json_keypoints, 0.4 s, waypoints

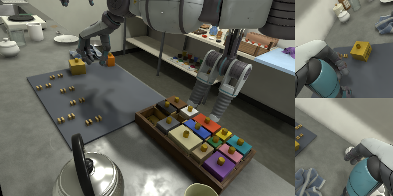R 591 -572 1163, 0 0 -100, 100 0 0, 119, tips 21 -14 152, 30 130 154, 6 130 155. L 713 -165 1025, 0 0 -100, -62 79 0, 27, tips 21 -34 153, 33 -82 154, 9 -82 155. Base. Camera 1029 478 1339, -57 -59 -56, -76 64 10
{"right": {"points": [591.2, -571.6, 1283.3, 521.6, -571.8, 1163.3, 660.6, -571.9, 1163.2], "thumb": [21.3, -13.6, 151.9], "index": [29.9, 129.6, 153.6], "middle": [5.8, 130.3, 154.5]}, "left": {"points": [713.2, -165.0, 1144.9, 698.7, -146.6, 1024.8, 728.0, -183.8, 1024.9], "thumb": [21.2, -34.1, 153.3], "index": [33.4, -82.0, 154.4], "middle": [9.1, -81.8, 154.6]}, "base": [0.0, 0.0, 0.000]}

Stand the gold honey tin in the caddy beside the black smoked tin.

{"right": {"points": [590.9, -571.8, 1282.7, 521.4, -571.9, 1162.7, 660.4, -571.9, 1162.7], "thumb": [21.2, -13.5, 151.9]}, "left": {"points": [727.1, -307.7, 1134.5, 711.6, -291.7, 1014.2, 744.7, -325.6, 1014.8], "thumb": [21.1, -34.3, 153.3], "index": [33.3, -81.9, 154.4], "middle": [9.2, -81.7, 154.6]}, "base": [0.0, -0.1, 0.000]}
